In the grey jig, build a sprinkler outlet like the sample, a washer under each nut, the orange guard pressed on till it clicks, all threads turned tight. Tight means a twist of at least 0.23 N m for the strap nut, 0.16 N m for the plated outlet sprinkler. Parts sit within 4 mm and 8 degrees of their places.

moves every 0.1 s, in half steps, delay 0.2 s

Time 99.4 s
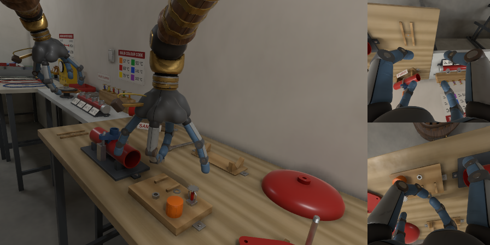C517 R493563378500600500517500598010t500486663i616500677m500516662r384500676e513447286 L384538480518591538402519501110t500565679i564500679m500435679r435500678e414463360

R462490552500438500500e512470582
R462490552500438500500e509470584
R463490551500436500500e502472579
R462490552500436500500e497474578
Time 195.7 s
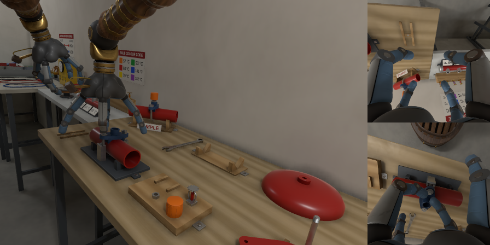C517 R447561415500600500477500597015t500483662i621500675m500518663r379500675e499452334 L383538480518591538402519501110t500565679i564500679m500435679r435500678e414463360

R497492500t500497501i518500488r481500488
Ri514500490m500501500r486500490
Ri509500493m500501500r492500493
hold
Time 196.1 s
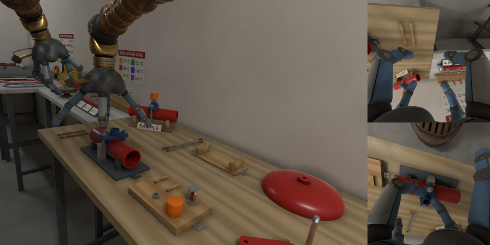C517 R446558415500600500477500597022t500479662i638500664m500521663r360500663e500450334 L384538480518591538402519501110t500565679i564500679m500435679r435500678e414463360

Ri502500498r497500497
R502498496
R519490478i501500499r495500496
R539482458500502500500i503500497r495500496
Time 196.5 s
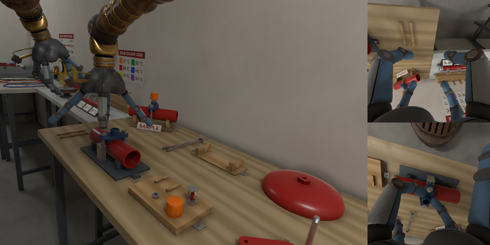C517 R446558415500600500477500597023t500479663i645500659m500522663r359500662e500450334 L383538480518591538402519501110t500565679i564500679m500435679r435500678e414463360

R560486437500512500500e541486429
R575494420500522500500r499500499e541488409
R582498413500526500500r499500499e537488397
R583498411500530500500r498500498e532488393
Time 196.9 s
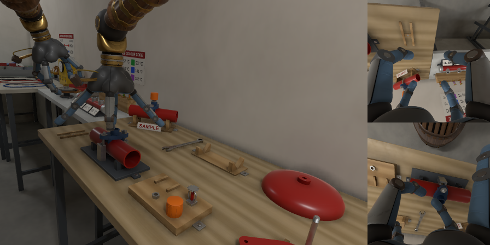C517 R457555404500600500483500598023t500479663i644500660m500522663r355500659e506448324 L383538480518591538402519501110t500565679i564500679m500435679r435500678e414463360

R583500411500532500500e525486393
R583502411498530501500e519484395
R582504413497530500500e512484400
R578514418499530498500e502490410
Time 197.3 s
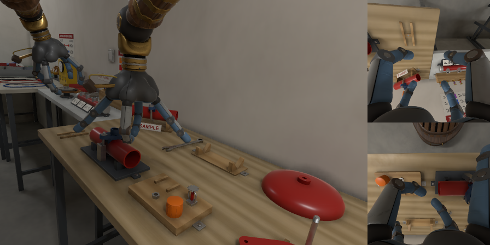C517 R476555384500600501506499600023t500479663i644500660m500522663r356500659e514445298 L384537480518591538402519501110t500565679i564500679m500435679r435500678e414463360

R560540434499524498500
R540566457500518500500
R517566479499510498500
R504550495
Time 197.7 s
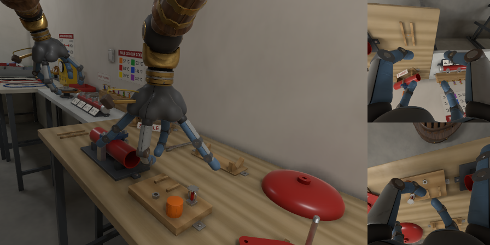C517 R492562368500600501526499597023t500479663i644500660m500522663r356500659e514444278 L384537480518591538402519501110t500565679i564500679m500435679r435500678e414463360

R497530502
R496516501500500500500
R497506500
R497502500
